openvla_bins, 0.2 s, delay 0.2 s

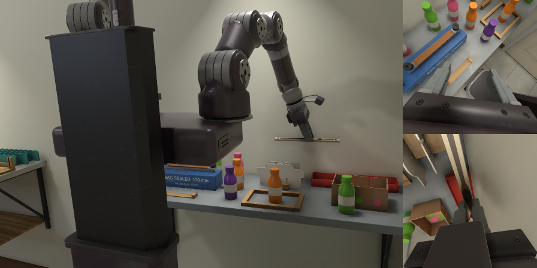R 406 12 1288, 42 87 26, 36 -42 83, 15. L -127 23 1202, 65 71 28, 21 19 -96, 70. Base. Camera 472, -6 -98 -20

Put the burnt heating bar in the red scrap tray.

161 132 115 128 128 128 0 128 128 128 128 128 128 190 128 128 128
